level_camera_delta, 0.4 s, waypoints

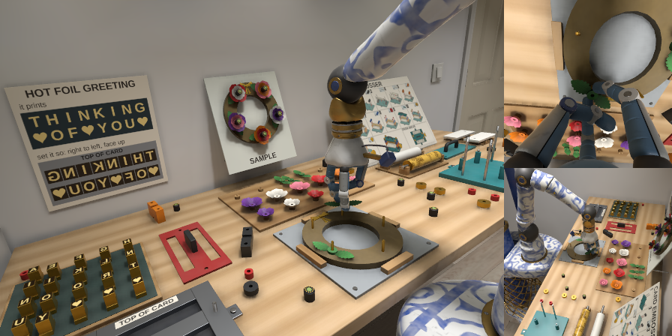R 184 291 570, 1 100 0, -100 1 -10, 26, tips 0 29 102, 15 8 147, -15 8 146. Base. Camera 344, -3 32 95, 100 9 0

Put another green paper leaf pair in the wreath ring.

R499513501500500500485i495499498m505500498
